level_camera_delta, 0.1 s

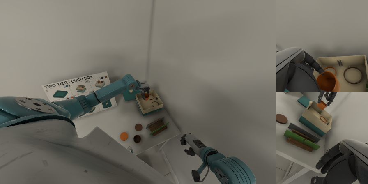R 245 548 106, 0 100 0, -9 0 100, 18, tips 15 30 124, 21 63 125, 4 63 125. L 63 537 446, 23 96 -14, -53 0 -85, 29, tips 16 -15 125, 15 -74 125, 6 -45 63. Base. Head 32 48. Camera 1443, 0 75 67, 100 0 0

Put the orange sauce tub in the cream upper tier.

R500500500500500500501t500499500i500501500m500500500 L532511541501487500485t500488499i501511498m500500501 B500500500 E499500
